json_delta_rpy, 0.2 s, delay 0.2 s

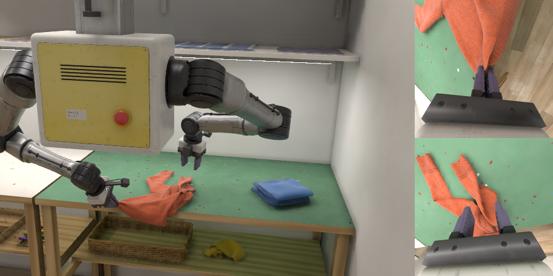R 499 -123 896, 19 8 -98, -26 -96 -13, 43. L 286 119 805, 56 -26 -79, -82 0 -58, 4. Base. Camera -984 -388 1456, 95 13 -29, 14 -99 3

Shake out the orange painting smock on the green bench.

{"right": {"position": {"x": 27.9, "y": 10.4, "z": -7.4}, "rotation": {"roll": -0.6, "pitch": 3.6, "yaw": -14.5}}, "left": {"grip": 0.00}}
